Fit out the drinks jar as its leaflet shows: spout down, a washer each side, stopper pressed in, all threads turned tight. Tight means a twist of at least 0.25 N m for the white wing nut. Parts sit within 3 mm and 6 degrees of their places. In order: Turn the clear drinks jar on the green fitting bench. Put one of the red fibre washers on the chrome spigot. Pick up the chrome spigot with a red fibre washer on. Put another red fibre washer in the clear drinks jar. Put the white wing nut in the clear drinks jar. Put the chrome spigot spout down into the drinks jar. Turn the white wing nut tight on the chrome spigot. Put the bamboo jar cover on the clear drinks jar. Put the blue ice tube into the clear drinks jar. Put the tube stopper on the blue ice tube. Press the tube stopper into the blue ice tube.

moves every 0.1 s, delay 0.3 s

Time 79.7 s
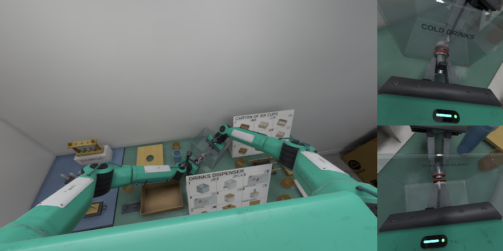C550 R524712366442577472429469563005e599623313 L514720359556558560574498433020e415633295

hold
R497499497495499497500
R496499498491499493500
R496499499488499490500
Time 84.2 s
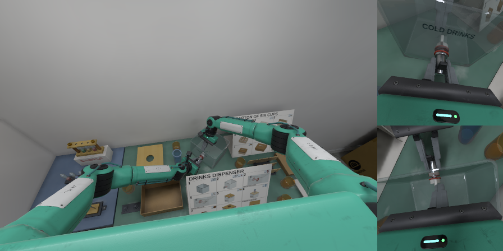C550 R521707370473591469426500567000e590613324 L515720359556557560574498433020e416634294

R503528496
R508520492
R509518491
R509519491
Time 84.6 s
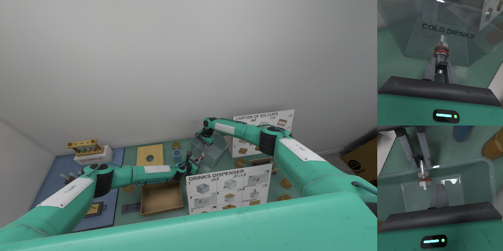C550 R517716373473591469425500567000e579618324 L515720359556557560574498433020e416634294

R510511489e503503497
R512499488
R511490489
R510487489
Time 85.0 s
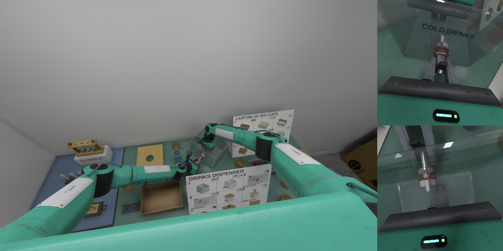C550 R520725370473591469426500567000e577623321 L515720359556557560574498433020e415634294

R512489487
R514493484
R511490488
R501484497
